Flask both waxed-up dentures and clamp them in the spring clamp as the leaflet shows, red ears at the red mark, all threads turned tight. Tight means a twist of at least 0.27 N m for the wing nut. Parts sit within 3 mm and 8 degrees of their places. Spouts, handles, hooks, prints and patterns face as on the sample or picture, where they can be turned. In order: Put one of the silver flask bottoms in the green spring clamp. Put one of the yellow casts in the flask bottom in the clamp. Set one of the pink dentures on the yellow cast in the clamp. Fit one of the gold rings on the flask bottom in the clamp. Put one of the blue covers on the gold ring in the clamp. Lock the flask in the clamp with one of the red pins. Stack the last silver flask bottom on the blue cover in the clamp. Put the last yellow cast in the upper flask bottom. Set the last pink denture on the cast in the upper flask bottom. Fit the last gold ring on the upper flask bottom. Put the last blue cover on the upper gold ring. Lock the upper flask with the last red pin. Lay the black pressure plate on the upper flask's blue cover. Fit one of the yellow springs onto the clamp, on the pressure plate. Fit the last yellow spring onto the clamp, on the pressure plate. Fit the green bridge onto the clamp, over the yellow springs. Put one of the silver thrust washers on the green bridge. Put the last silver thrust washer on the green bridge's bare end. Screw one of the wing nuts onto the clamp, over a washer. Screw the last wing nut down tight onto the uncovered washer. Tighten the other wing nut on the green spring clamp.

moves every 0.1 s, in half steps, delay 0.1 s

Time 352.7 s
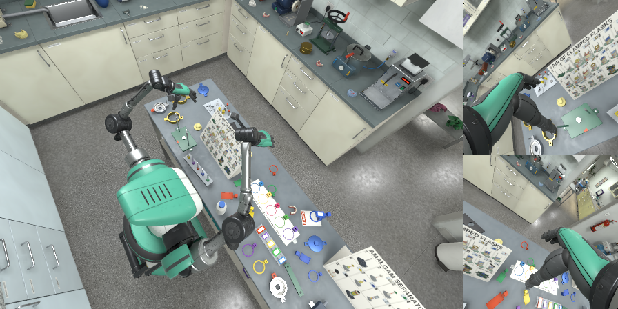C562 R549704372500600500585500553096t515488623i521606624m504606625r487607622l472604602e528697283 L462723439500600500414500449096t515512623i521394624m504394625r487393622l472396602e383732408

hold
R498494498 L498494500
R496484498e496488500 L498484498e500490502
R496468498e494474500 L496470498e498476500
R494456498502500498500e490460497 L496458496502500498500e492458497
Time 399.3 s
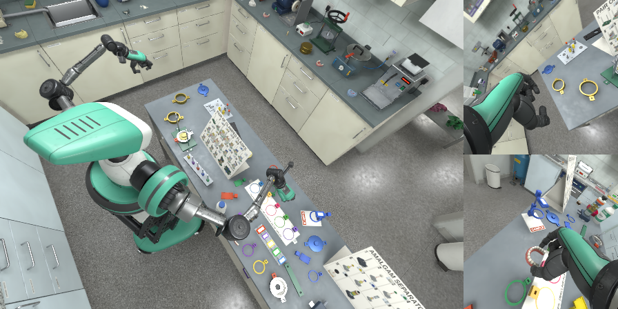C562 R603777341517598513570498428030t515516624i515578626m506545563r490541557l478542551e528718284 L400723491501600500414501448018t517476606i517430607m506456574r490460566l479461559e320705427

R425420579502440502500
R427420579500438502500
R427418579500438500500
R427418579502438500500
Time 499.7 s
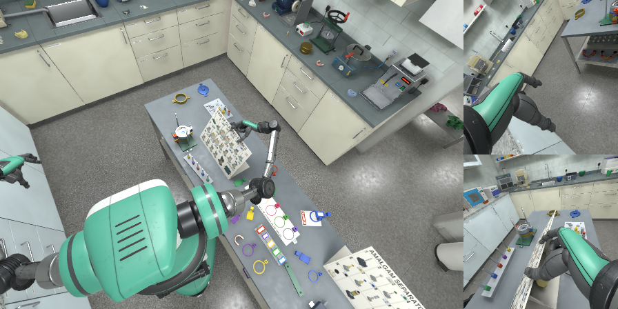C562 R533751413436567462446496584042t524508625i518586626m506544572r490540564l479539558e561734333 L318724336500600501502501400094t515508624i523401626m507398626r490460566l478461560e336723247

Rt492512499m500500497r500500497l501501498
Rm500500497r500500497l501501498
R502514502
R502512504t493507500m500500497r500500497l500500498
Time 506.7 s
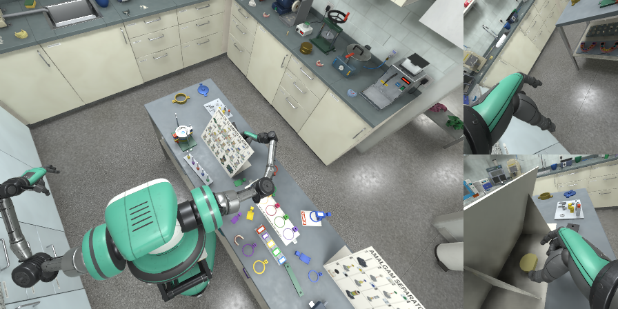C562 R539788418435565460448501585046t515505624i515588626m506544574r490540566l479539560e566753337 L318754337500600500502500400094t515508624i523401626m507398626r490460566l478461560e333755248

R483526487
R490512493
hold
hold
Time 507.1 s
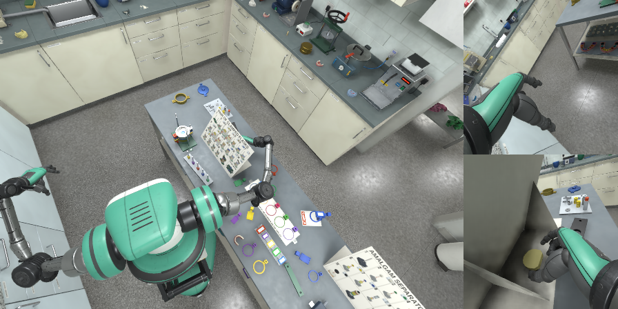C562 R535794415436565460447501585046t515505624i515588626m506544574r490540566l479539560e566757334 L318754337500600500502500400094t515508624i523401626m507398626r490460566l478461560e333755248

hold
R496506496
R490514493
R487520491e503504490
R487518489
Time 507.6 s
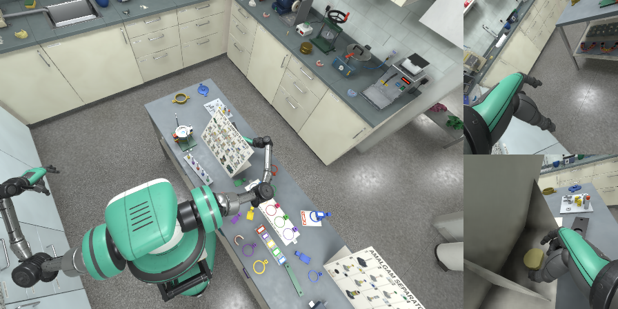C562 R535795415436565460447501585046t515505624i515588626m506544574r490540566l479539560e566758333 L318754337500600500502500400094t515508624i523401626m507398626r490460566l478461560e333755248

R489516491
R490512493
R494508496
hold
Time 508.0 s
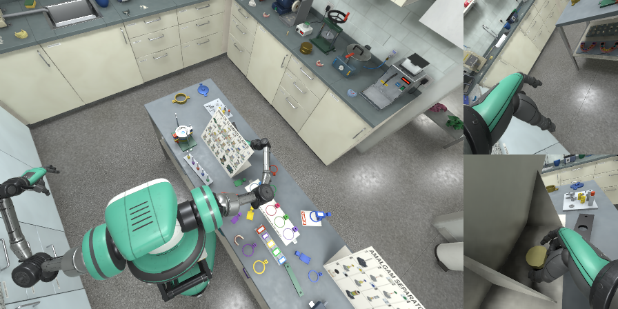C562 R532798413436565460447501585046t515505624i515588626m506544574r490540566l479539560e566759331 L318754337500600500502500400094t515508624i523401626m507398626r490460566l478461560e333755248

hold
Rt500503500i500498500
Rt500505500i500496500
Ri500496500
Rt500504500i500496500
Rt500504500i500496500
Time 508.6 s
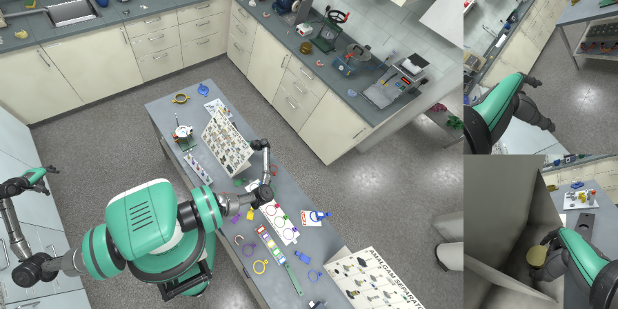C562 R532799413436565460447501585040t515509624i515584626m506544574r490540566l479539560e566759331 L318754337500600500502500400094t515508624i523401626m507398626r490460566l478461560e333755248

Rt500504500i500495500
Rt500504500i500495500
Rt500503500i500495500
Ri500497500
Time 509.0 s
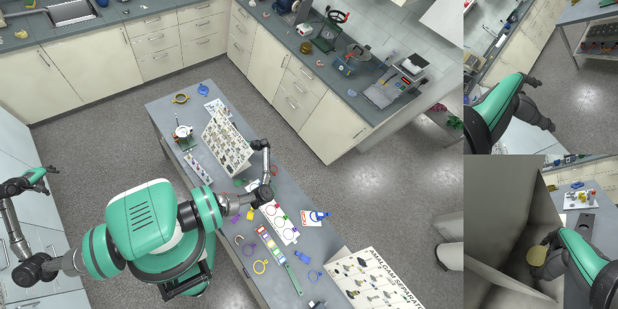C562 R532799413436565460447501585034t515513624i515579626m506544574r490540566l479539560e566759331 L318754337500600500502500400094t515508624i523401626m507398626r490460566l478461560e333755248

Rt501511499i501489499m500500498r500500498l500500498
Rt501519497i502481497m500500497r500500497l500500497
Rt501522497i502479496m500500497r500500497
Rt501524496i502477495m500500497r500500497l501500497
Rm500500497r500500497
Rm500500497r500500497l501501498
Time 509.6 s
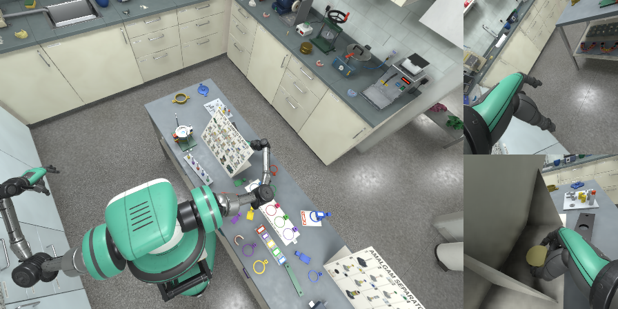C562 R532799413436565460447501585031t515514624i515578626m507544571r490540563l479539557e566759331 L318754337500600500502500400094t515508624i523401626m507398626r490460566l478461560e333755248

Rm500500497r500500497l500500498
hold
R502498500m500500497r500501497l500500498
R508486505
R515472511m500500497l500501498
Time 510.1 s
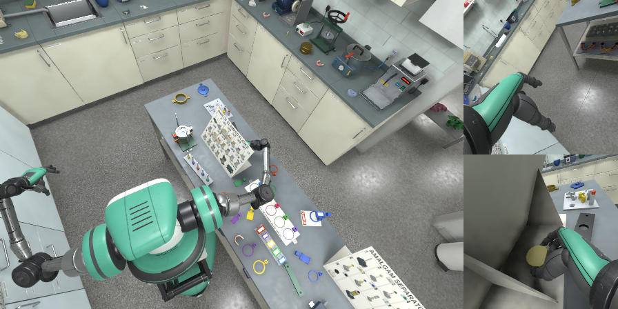C562 R532799413436565460447501585031t514514624i514578625m507544566r490540558l479539553e566759331 L318754337500600500502500400094t515508624i523401626m507398626r490460566l478461560e333755248

R525464518
R531464522m500501498r499501499l500501499
R535466524
R535468522
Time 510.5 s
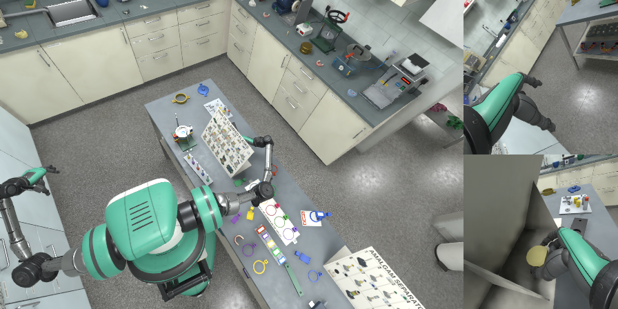C562 R537792417435565460447501585032t514514624i514578625m507544563r490541557l479541551e566754337 L318754337500600500502500400094t515508624i523401626m507398626r490460566l478461560e333755248

R533464520r500501499l500501499
R531460520
R529458520500500498500
R527458518
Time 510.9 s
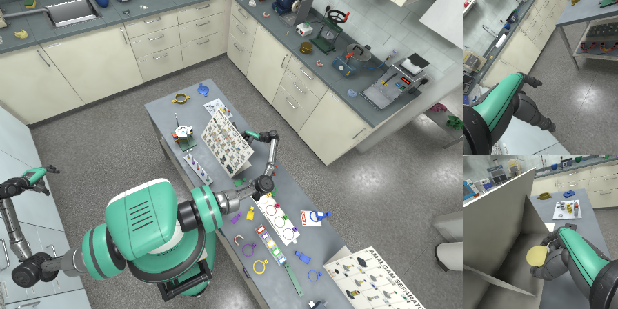C562 R543785421435565459447501585032t514514624i514578625m507545563r490542556l478542551e565750342 L318754337500600500502500400094t515508624i523401626m507398626r490460566l478461560e333755248

R527458516
R525458516
R521466511
R513476509
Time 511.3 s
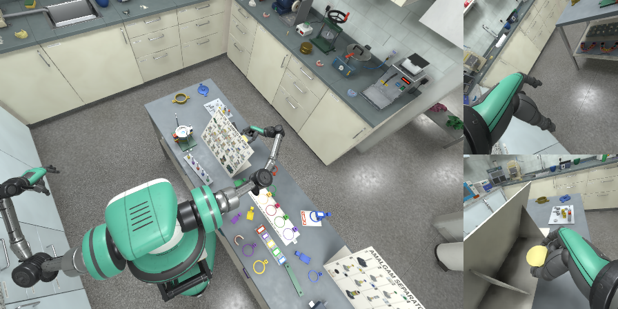C562 R549776425436565459447501585032t514514624i514578625m507545563r490542556l478542551e561745349 L318754337500600500502500400094t515508624i523401626m507398626r490460566l478461560e333755248

R506486504
hold
hold
hold
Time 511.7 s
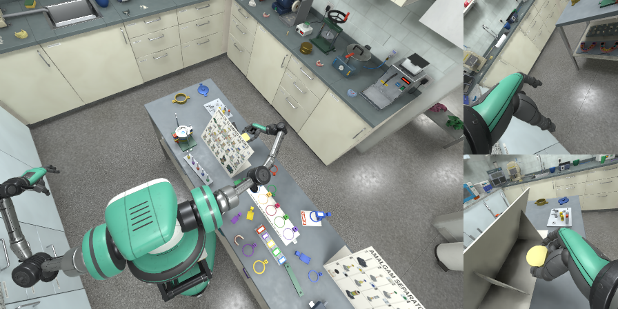C562 R550774425436565459447501585032t514514624i514578625m507545563r490542556l478542551e560745351 L318754337500600500502500400094t515508624i523401626m507398626r490460566l478461560e333755248

R500486502507500490500
R500472502511498481500
R498462502516498475500
R492460503518496475500
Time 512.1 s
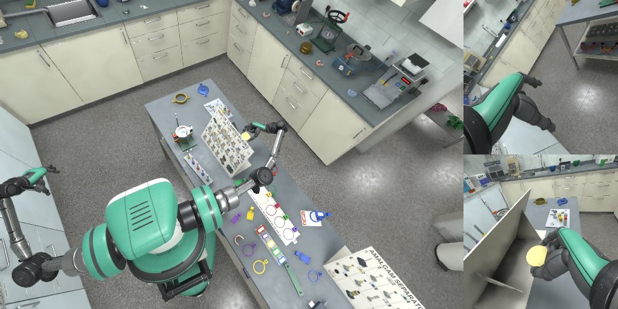C562 R551770426444575464447501585032t514514624i514578625m507545563r490542556l478542551e564740347 L318754337500600500502500400094t515508624i523401626m507398626r490460566l478461560e333755248

R490458503518496471500
R494454504520496469500
R498452504524496467500
R498452504524496469500
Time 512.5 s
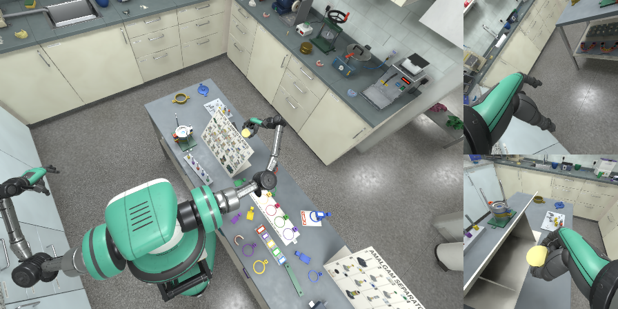C562 R550763427461588472444501583032t514514624i514578625m507545563r490542556l478542551e566739344 L318754337500600500502500400094t515508624i523401626m507398626r490460566l478461560e333755248

R498460502520498473500
R498470500513498481500
R498482500507500488500
R500492500502500494500
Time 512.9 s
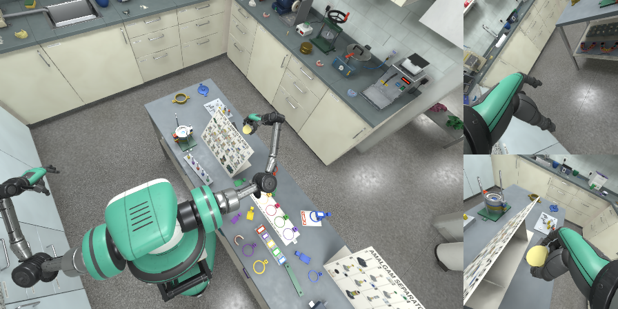C562 R551756428477596483443501582032t514514624i514578625m507545563r490542556l478542551e566742342 L318754337500600500502500400094t515508624i523401626m507398626r490460566l478461560e333755248

hold
R500498500
hold
R500496500 L500496498
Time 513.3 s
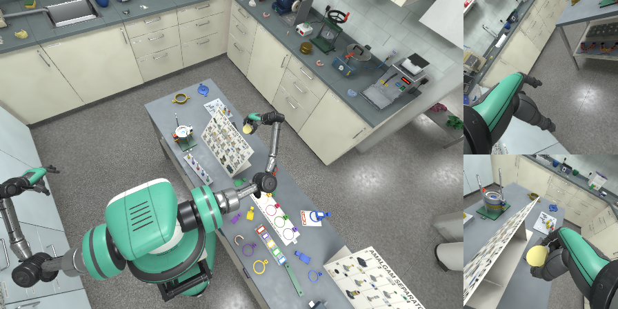C562 R551755428478596484443501582032t514514624i514578625m507545563r490542556l478542551e566742342 L318754337500600500502500400094t515508624i523401626m507398626r490460566l478461560e333755248

R500486498e498494500 L500484498e502486498
R500470498502500500500e496482502 L500468498502500500500e502470496
R502452496e496466502 L500454498e504454494
R502448496e498456502 L502448496e502446496
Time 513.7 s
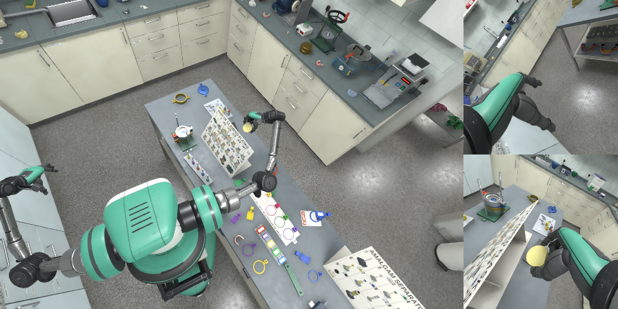C562 R551750428478596485443500582032t514514624i514578625m507545563r490542556l478542551e566738343 L318748337500600501502501400094t515508624i523401626m507398626r490460566l478461560e334750247

R500444498e498450502 L500444498e500444498
R500456500e498456500 L500456500e502452498
R500458500e498456500 L500458502e504454498
R500458500e498456498 L500460502e504452496
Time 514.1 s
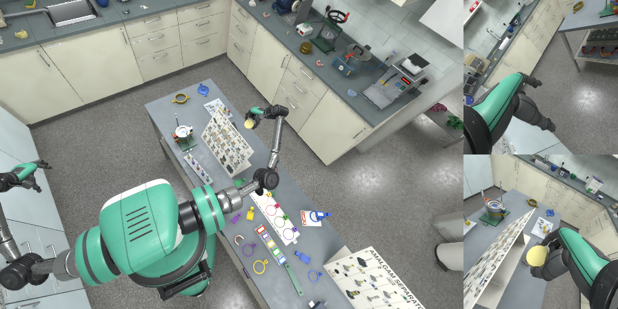C562 R551740428478596485443500582032t514514624i514578625m507545563r490542556l478542551e565728343 L319738337500600501502501400094t515508624i523401626m507398626r490460566l478461560e334739247

R500456500e498456500 L500456500e504452496
R502456500e496458502 L500458498e504454498
R500458500e496460502 L500458500e504454498
R500458502e494462504 L498460502e504454498
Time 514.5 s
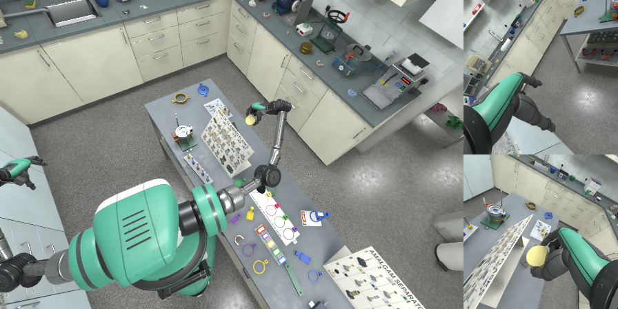C562 R551730428478596485443500582032t514514624i514578625m507545563r490542556l478542551e564719343 L319728337500600501502501400094t515508624i523401626m507398626r490460566l478461560e335729246

R500462502e492466505 L498464502e504456498
R500470502e490472505 L498472500e504460496
R500486500e490488505 L500486500498500500500e502472496
Le502490500
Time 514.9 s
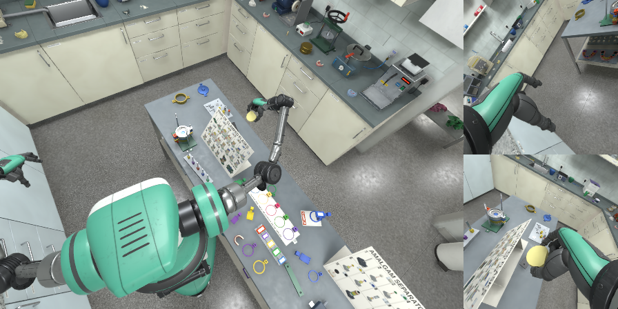C562 R551724428478596485443500582032t514514624i514578625m507545563r490542556l478542551e563714344 L318723337500600501502501400094t515508624i523401626m507398626r490460566l478461560e336721246

R498502500498500500500
hold
hold
hold
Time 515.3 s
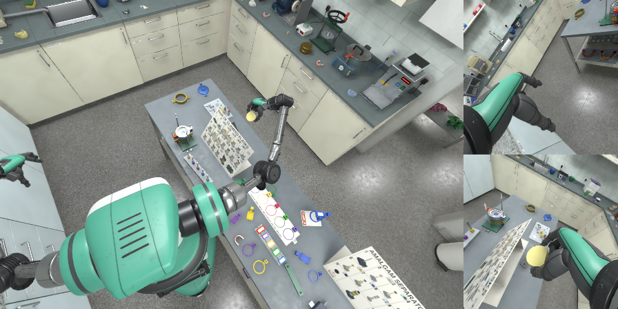C562 R550725428478596484443501582032t514514624i514578625m507545563r490542556l478542551e562714344 L318723337500600500502500400094t515508624i523401626m507398626r490460566l478461560e336721246

B502501498
B507505493
B514510486
B521515479
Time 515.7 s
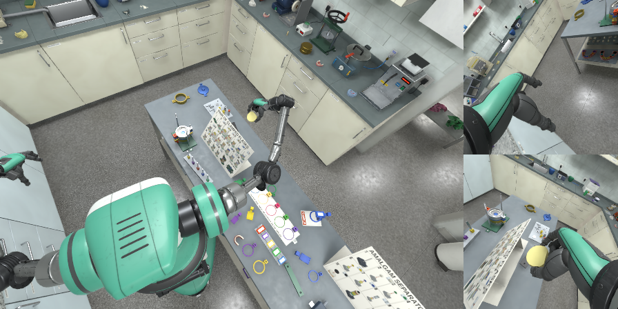C562 R552725427478596485445500583032t514514624i514578625m507545563r490542556l478542551e561714344 L318722341499600501500501400094t515508624i523401626m507398626r490460566l478461560e332721250

B527519473
B533523467
B537525462
B541527458
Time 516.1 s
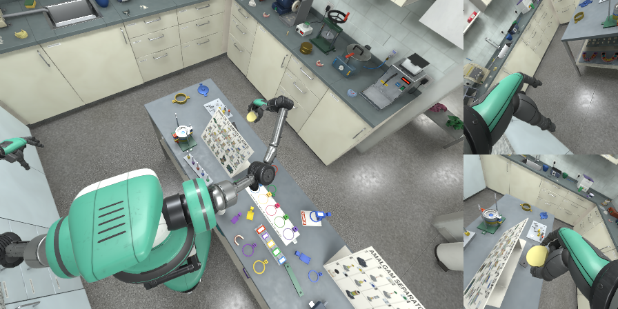C562 R551725427477596487452501588032t514514624i514578625m507545563r490542556l478542551e553714342 L310723362500600500491500400094t515508624i523401626m507398626r490460566l478461560e317721270

L500500502 B543529456
B545531455
B545531454
B545529455
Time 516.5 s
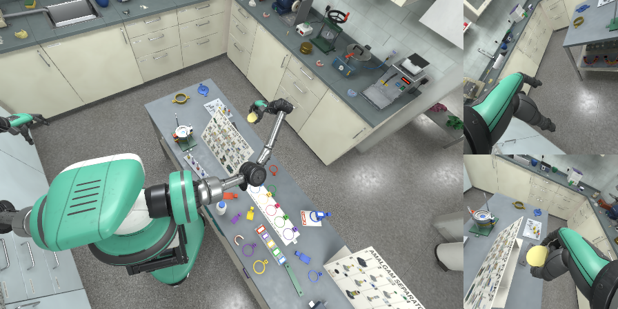C562 R552725426475596490464501593032t514514624i514578625m507545563r490542556l478542551e543714341 L304723392500600500478500402094t515508624i523401626m507398626r490460566l478461560e300721300

B542528458
B538526462
B533523466
B529519471
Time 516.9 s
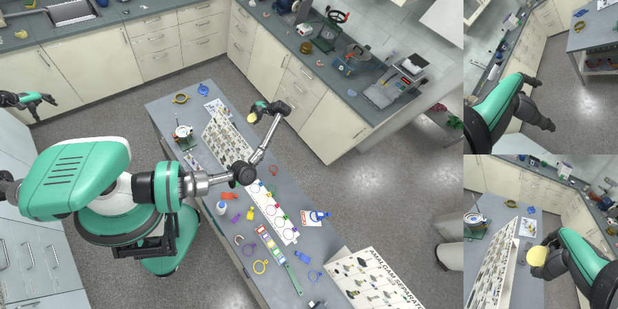C562 R552725425474596492474501597032t514514624i514578625m507545563r490542556l478542551e536714342 L302723417500600500468500405094t515508624i523401626m507398626r490460566l478461560e290721322

B522515477
B515511484
B508506491
B505505495
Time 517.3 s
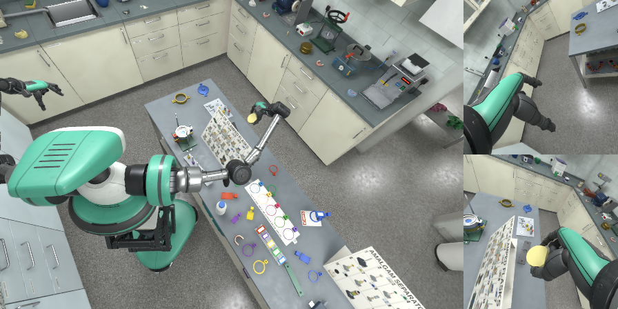C562 R552725425474596493480501598032t514514624i514578625m507545563r490542556l478542551e530714342 L302723431500600500463500407094t515508624i523401626m507398626r490460566l478461560e283721340

B506510490
B512520480
B519531468
B526541460
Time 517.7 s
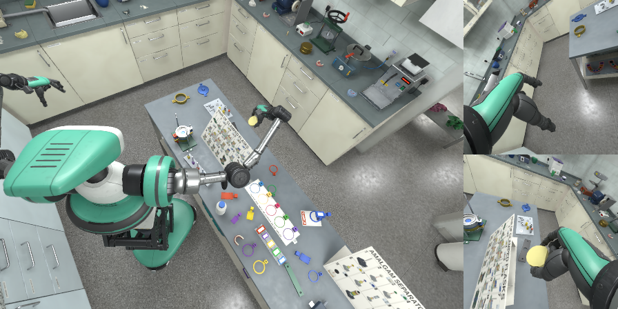C562 R552725419473596496485500599032t514514624i514578625m507545563r490542556l478542551e524714340 L303722440499600501458500409094t515508624i523401626m507398626r490460566l478461560e277721351

B532549452
B535554447
B537556443
B537555443
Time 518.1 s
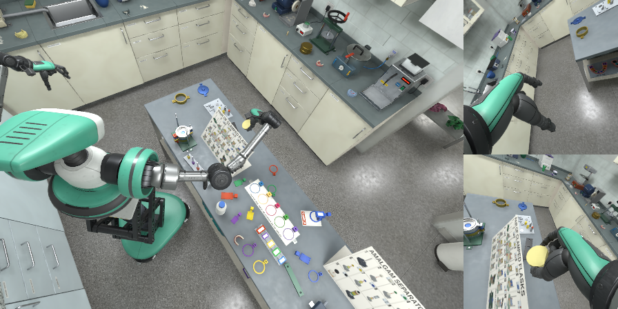C562 R542725412473596499500501600032t514514624i514578625m507545563r490542556l478542551e504714336 L299723469500600500445500417094t515508624i523401626m507398626r490460566l478461560e262721384

B536554444
B533550449
B529545455
B524537463
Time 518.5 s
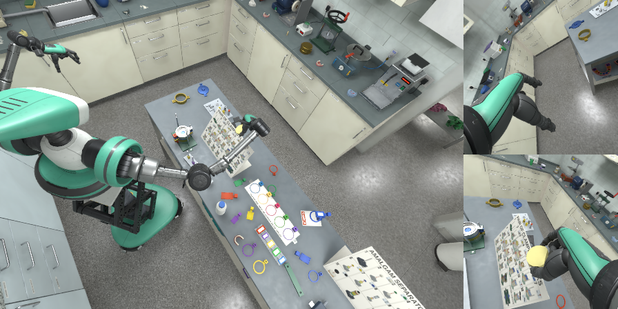C562 R534725405473596503515501599032t514514624i514578625m507545563r490542556l478542551e485714335 L302723497500600500433500426094t515508624i523401626m507398626r490460566l478461560e253721419

B517528472
B510517483
B504507492
B502508493
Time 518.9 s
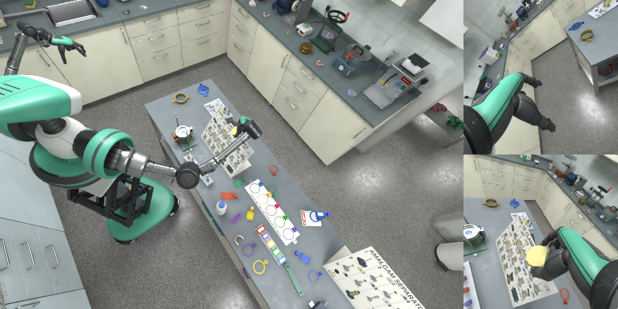C562 R530725403474596504520501598032t514514624i514578625m507545563r490542556l478542551e478714335 L304724508500600500429500430094t515508624i523401626m507398626r490460566l478461560e251721432

B502517486
B504530475
B506541466
B508550459
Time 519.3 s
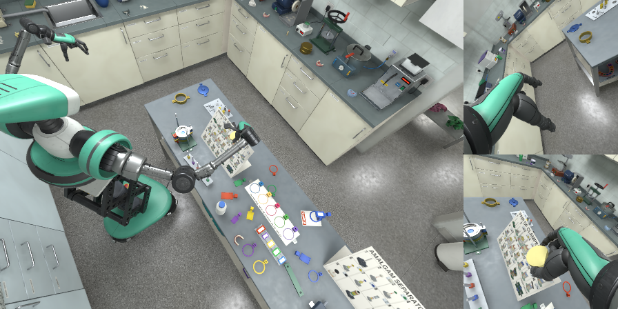C562 R527726396473596506525501597032t514514624i514578625m507545563r490542556l478542551e471714334 L306722512500600501425500433094t515508624i523401626m507398626r490460566l478461560e248721439

B510557453
B511561449
B511563447
B511562447
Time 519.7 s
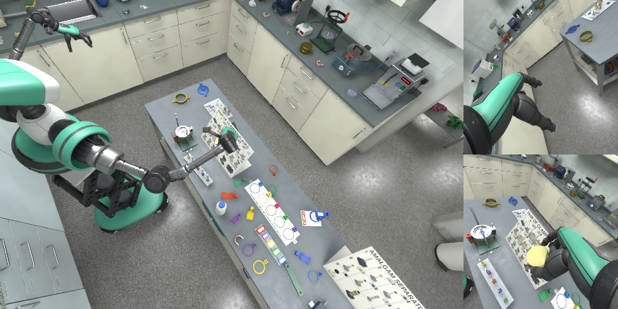C562 R506725385475596510540501592032t514514624i514578625m507545563r490542556l478542551e440714331 L306723534500600500416500446094t515508624i523401626m507398626r490460566l478461560e238721472

B510560448
B510557451
B508551457
B507542465
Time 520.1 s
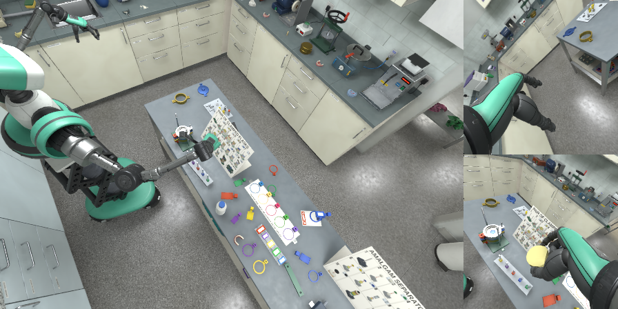C562 R489724377477596513551501586032t514514624i514578625m507545563r490542556l478542551e420714331 L310723551500600500410500457094t515508624i523401626m507398626r490460566l478461560e235721494

B505532473
B503521482
B501510491
hold
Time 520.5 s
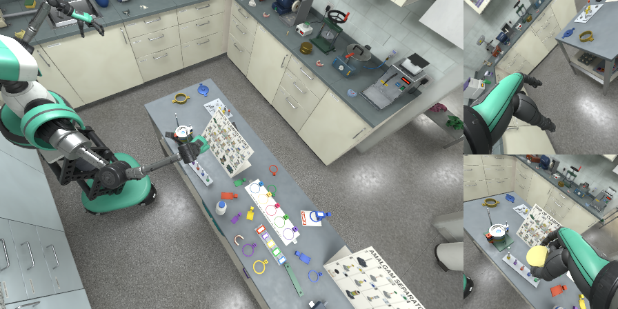C562 R479724375478596515557501582032t514514624i514578625m507545563r490542556l478542551e405714334 L313723561500600500407500463094t515508624i523401626m507398626r490460566l478461560e234721511

hold
hold
hold
hold
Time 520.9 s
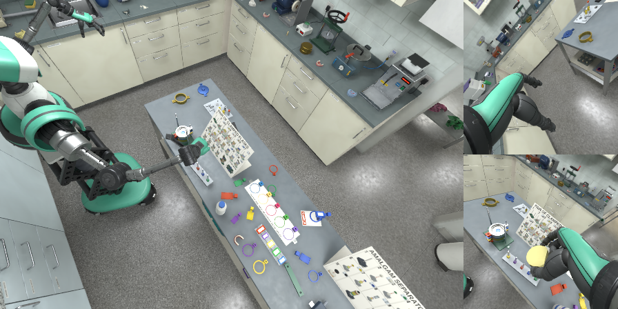C562 R480725373477596515557501582032t514514624i514578625m507545563r490542556l478542551e405714333 L314723559500600500407500463094t515508624i523401626m507398626r490460566l478461560e234721512

hold
hold
hold
R491502515498498498500
